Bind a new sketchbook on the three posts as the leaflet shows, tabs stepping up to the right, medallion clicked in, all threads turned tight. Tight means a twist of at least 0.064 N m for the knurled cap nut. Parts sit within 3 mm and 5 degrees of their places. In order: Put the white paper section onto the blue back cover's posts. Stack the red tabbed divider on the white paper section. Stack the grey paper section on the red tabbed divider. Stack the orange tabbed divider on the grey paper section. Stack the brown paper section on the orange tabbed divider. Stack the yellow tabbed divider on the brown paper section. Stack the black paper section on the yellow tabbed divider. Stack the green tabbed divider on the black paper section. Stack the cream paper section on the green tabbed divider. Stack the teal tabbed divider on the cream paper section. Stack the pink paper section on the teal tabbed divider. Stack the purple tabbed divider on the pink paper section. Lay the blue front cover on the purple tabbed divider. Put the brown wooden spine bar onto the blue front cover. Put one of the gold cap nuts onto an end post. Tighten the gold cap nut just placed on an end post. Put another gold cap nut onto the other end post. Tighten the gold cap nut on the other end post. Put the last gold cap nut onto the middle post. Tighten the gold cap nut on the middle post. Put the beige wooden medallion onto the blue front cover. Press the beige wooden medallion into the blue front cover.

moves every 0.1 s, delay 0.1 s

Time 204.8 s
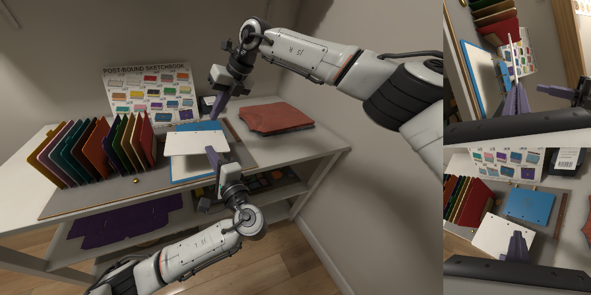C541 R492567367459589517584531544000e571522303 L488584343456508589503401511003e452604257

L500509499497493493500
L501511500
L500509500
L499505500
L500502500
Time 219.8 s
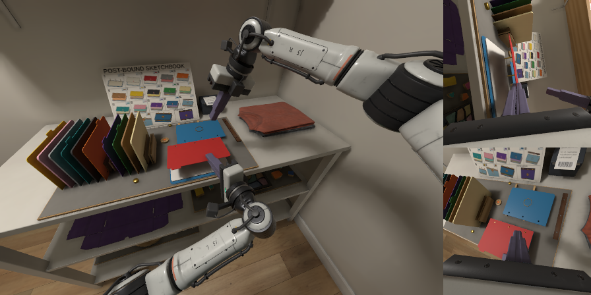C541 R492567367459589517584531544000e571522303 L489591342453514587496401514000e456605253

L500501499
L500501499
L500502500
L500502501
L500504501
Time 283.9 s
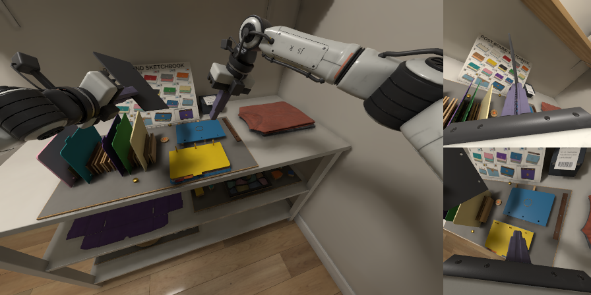C541 R492567367459589517584531544000e571521303 L436546364504519598571430511003e376557256

L540529493510494485500e531546517
L539528491509492485500e539547517
L539527488508491486500e546547515
L539527486507490486500e552545513
L539525485506489486500e557541510
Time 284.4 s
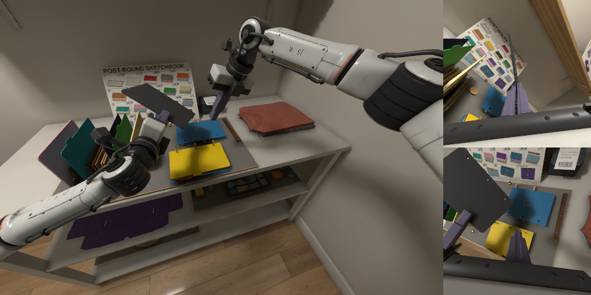C541 R492567367459589517584531544000e571521303 L458563359494503600547412505003e398583265

L539524483504488486500e561536507
L538523481503488486500e563529504
L535521480501488487500e563524499
L532520481500488487500e566525488
L528519482499487487500e566523478
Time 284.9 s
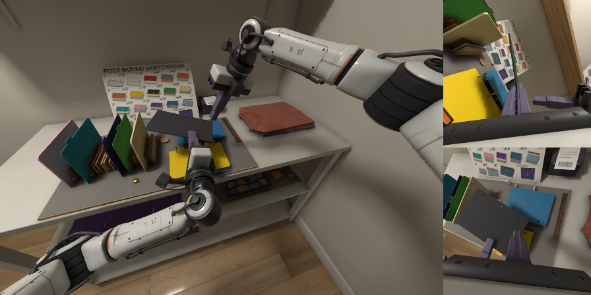C541 R492567367459590517584531544000e571521303 L478576349471502596521402508003e433600265

L523518484498487487500e562517473
L517517487498489488500e552509476
L512516490498491490500
L507514494499495494500
L503512498
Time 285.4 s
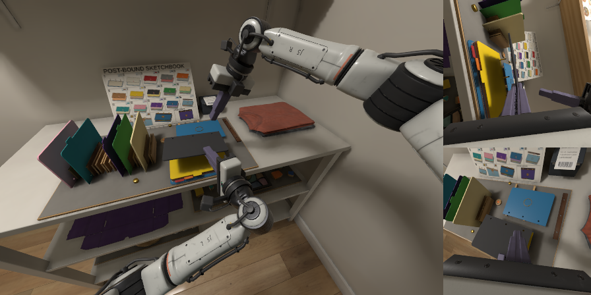C541 R491567367459589517584531544000e571521303 L488585342453513587496401513003e457604255

L500509500
L500506500
L500503500
L500501500
hold
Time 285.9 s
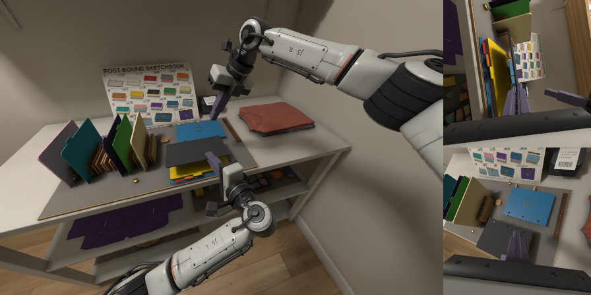C541 R492567367459589517584531544000e571521303 L488589342452514587496401513003e456605254

L500500500
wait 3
L500501500500499501500
L501503500
L501503500
L501502500
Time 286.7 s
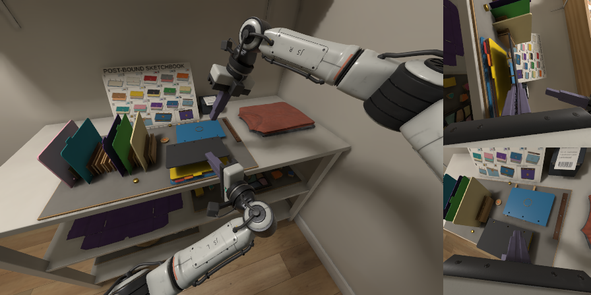C541 R492567367459589517584531544000e571521303 L488590342452514586496401514003e457605253

L500502499
hold
L500501499
L500501499
L500502500
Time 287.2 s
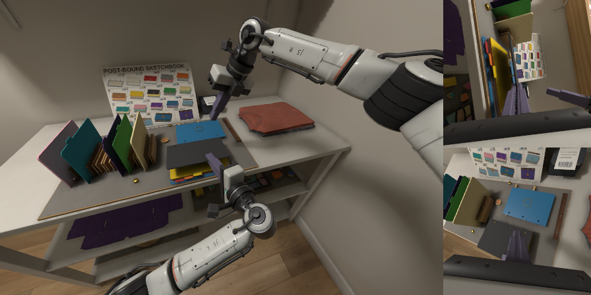C541 R492567367459589517584531544000e571521303 L489591342452514587496401514003e456605253

L499502501
L499504501
L500505500
L500503500
hold
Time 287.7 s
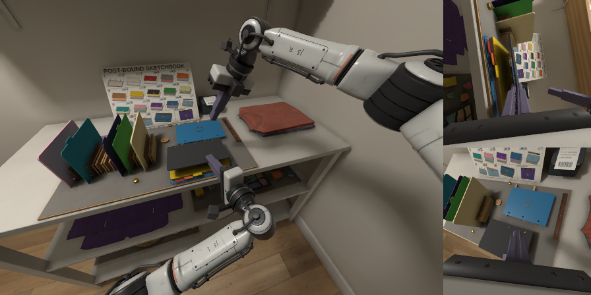C541 R492567367459589517584531544000e571521303 L489593342452513587496401513003e456606253

hold
L501499502
L501498503
hold
L501500501
L500500500501500500500
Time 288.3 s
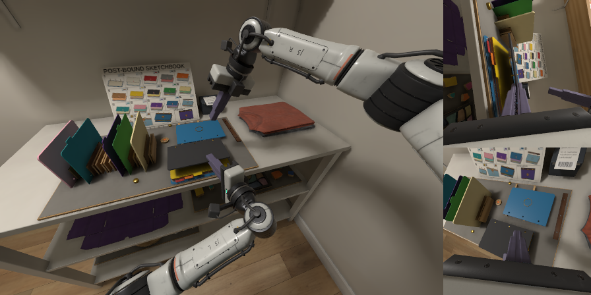C541 R492567367459589517584531544000e571521303 L489592342451514586496401514003e457605253

L499500499
L498500498
L499500497
L498500497
L498500497
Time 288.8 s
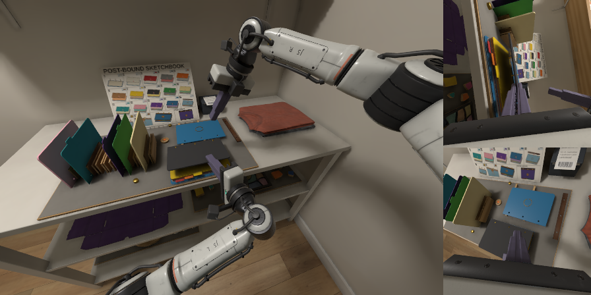C541 R492567367459589517584531544000e571521303 L489592342452513587496401513003e456606252

L499500499
L500501500
L501501501
L501501502
hold
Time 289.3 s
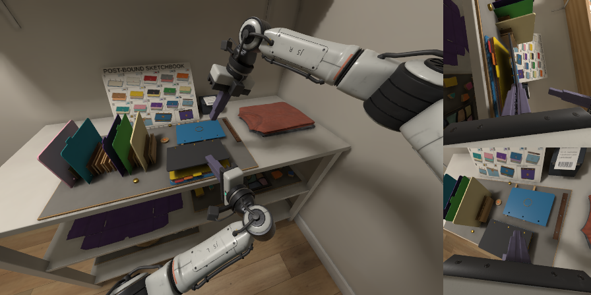C541 R492567367459589517584531544000e571521303 L488593342451513586496401513003e456606252

hold
L500503501
L500506501
L500509500
L500508500500500500513
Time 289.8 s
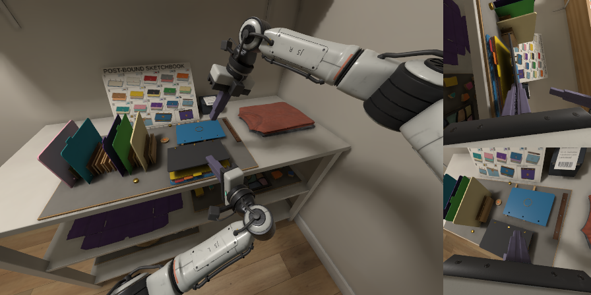C541 R492567367459589517584531544000e571521303 L489595342451513586496401513003e456606252

L500504500
hold
hold
hold
hold
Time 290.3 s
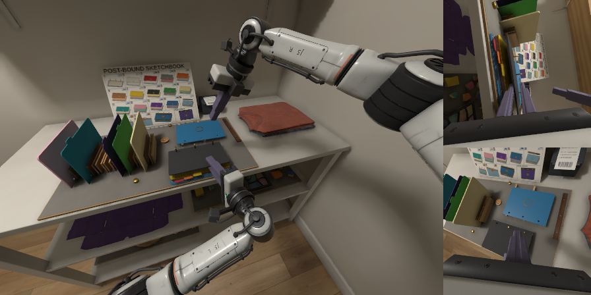C541 R492567367459589517584531544000e571521303 L489596342451513586496401513016e456606251

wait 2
L503500495e497499505
L506499488e498499504
L508499485e500498503
L508499484e500497504
L506499485e500499502
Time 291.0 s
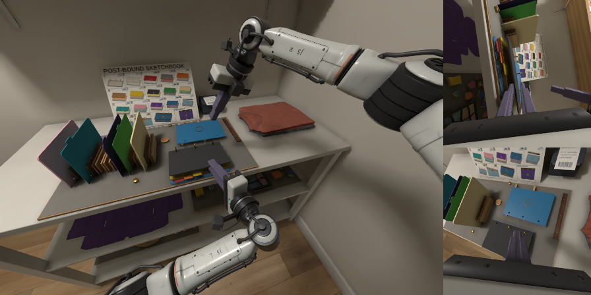C541 R491567367459589517584531544000e571521303 L492596336451513586496401513016e456605253

L504497487
L500493490499500500500
L495488493499501500500
L488487494500507503500e479509490
L482487494500514506500e463515478
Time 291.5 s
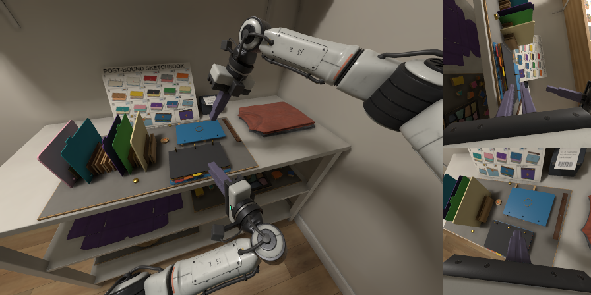C541 R491567367459589517584531544000e571521303 L490591331456513589498401514016e452607251

L474489496499517508500e452515471
L468490501499517508500e442508477
L464493508499517508500
L462496515499517508500
L461499521497517508500e423475499
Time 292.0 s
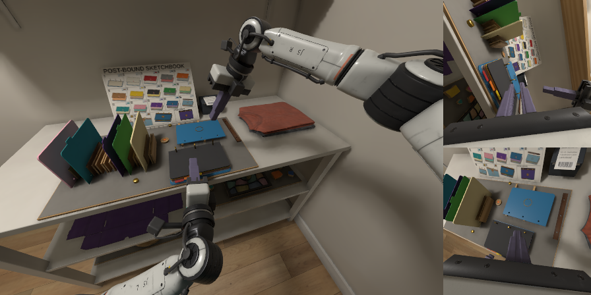C541 R492567367459589517584531544000e571521303 L473587333485511598518403514016e418609241

L462500526495516508500e426465503
L466499529494515509500e436458505
L471499530492515509500e446454507
L478498528490514508500e457454510
L484496525490513508500e468456514
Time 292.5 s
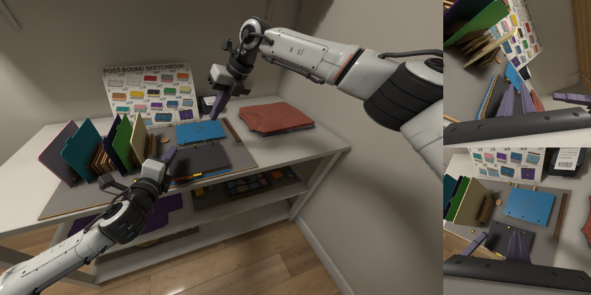C541 R492567367459589517584531544000e571521303 L456586348511524596537409518016e386586245

L491493519489512509500e478459518
L497489514488512510500e486463521
L502484508487511511500e493465524
L503480504487509511500
L501475501486509511500
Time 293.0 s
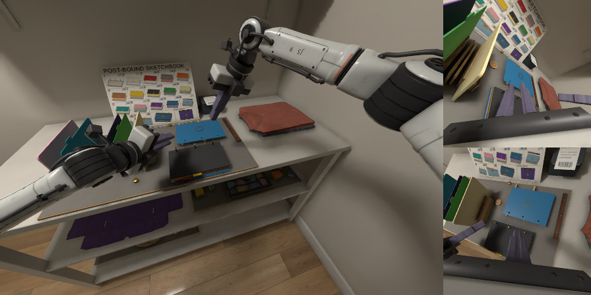C541 R491567367459589517584531544000e571521303 L454579355523547585558423527016e379566256

L498473500486508511500
L491472499486507511500
L486472498486507511500
L480473496486507511500
L475476494486507512500
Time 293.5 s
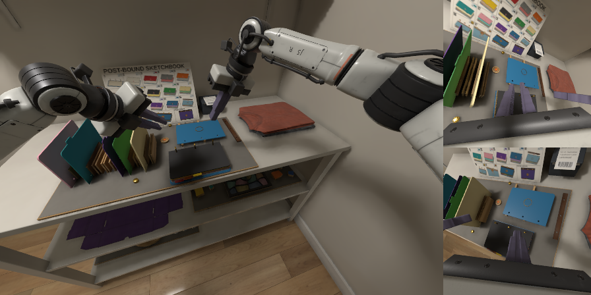C541 R492567367459589517584531544000e571521303 L448563355521572566577446535016e382549268

L470481493485506512500e503468509
L466486492485506512500e501470505
L462493490486506512500
L461500489486506512500
L462507490486505512500
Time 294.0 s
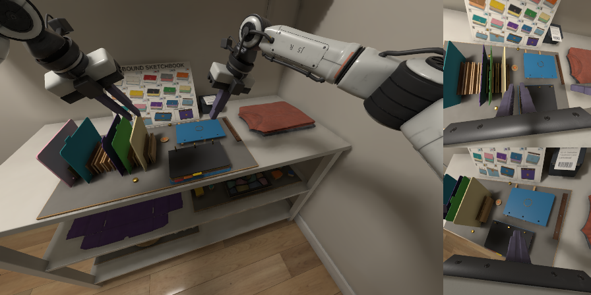C541 R491566367459589517584531544000e571521303 L428556350509590542590474535016e383535271

L464511491486505512500
L470512490486505512500e504485503
L476510491487505511500e504481502
L487506495492503507500e503487501
Le501496500
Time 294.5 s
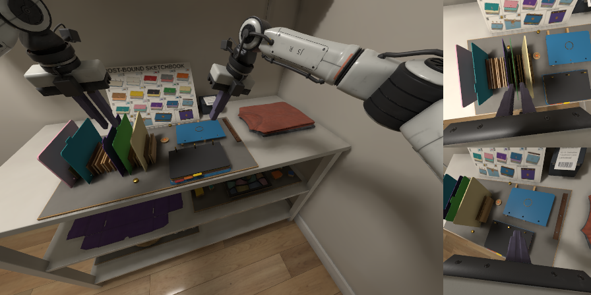C541 R491567367459589517584531544000e571521303 L414562345494598520596500530016e385529272

L500500500
hold
L499502502
L498516508
L497529514
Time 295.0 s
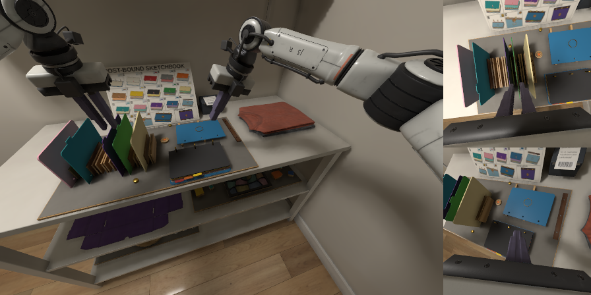C541 R491567367459589517584531544000e571521303 L414565346494598520595500530016e385530273

L496534513
L497529508
L498517504
L500505501
hold
